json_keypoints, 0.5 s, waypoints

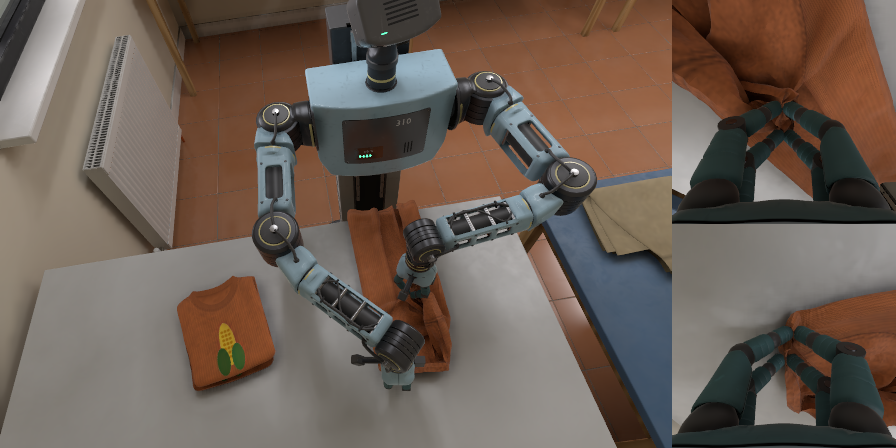R 582 -66 825, 1 3 -100, -98 17 0, 0, tips 18 2 130, 19 17 130, -19 10 132, -19 -6 132. L 395 18 845, 0 0 -100, -61 -79 0, 0, tips 18 6 132, 19 -9 133, -19 -7 133, -19 6 133. Base. Camera 760 -166 1753, -53 2 -84, 14 99 -6
{"right": {"points": [581.3, -69.5, 944.6, 591.8, -67.5, 824.7, 572.1, -64.0, 824.7], "thumb": [18.5, 1.7, 129.5], "index": [18.6, 17.1, 129.7], "middle": [-18.6, 9.7, 132.1], "ring": [-18.6, -6.3, 132.4]}, "left": {"points": [394.9, 17.5, 965.1, 388.8, 9.9, 845.1, 401.0, 25.8, 845.1], "thumb": [18.4, 6.4, 132.2], "index": [18.6, -9.3, 132.7], "middle": [-18.6, -6.8, 132.7], "ring": [-18.6, 6.4, 132.8]}, "base": [0.0, 0.0, 0.000]}

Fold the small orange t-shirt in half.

{"right": {"points": [581.3, -69.5, 944.7, 591.9, -67.4, 824.8, 572.2, -64.0, 824.8], "thumb": [18.5, 24.6, 112.5], "index": [18.6, -20.1, 107.1], "middle": [-18.6, -32.6, 99.2], "ring": [-18.6, 33.8, 98.5]}, "left": {"points": [402.1, 39.7, 999.7, 397.4, 32.5, 879.6, 411.2, 47.0, 879.8], "thumb": [18.3, -24.3, 111.4], "index": [18.6, 34.2, 98.8], "middle": [-18.6, 33.3, 98.7], "ring": [-18.6, -34.6, 98.6]}, "base": [-0.1, 0.0, 0.000]}
